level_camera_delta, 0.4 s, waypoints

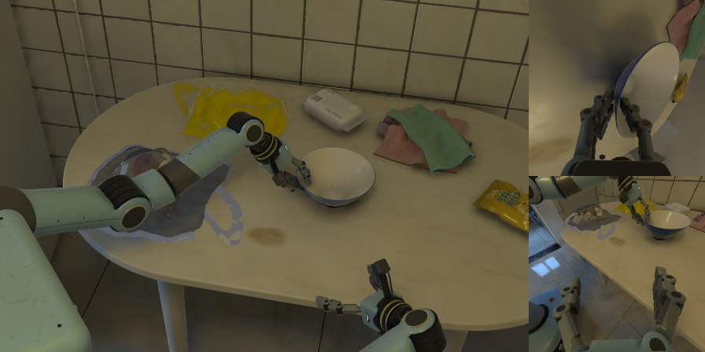R 169 1113 885, -48 42 77, 85 1 53, 104. L 106 1170 1244, 60 79 9, 78 -61 13, 12. Camera 1234, 1 68 73, 100 -1 0

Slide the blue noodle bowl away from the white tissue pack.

R500500500 L500500501500500500488
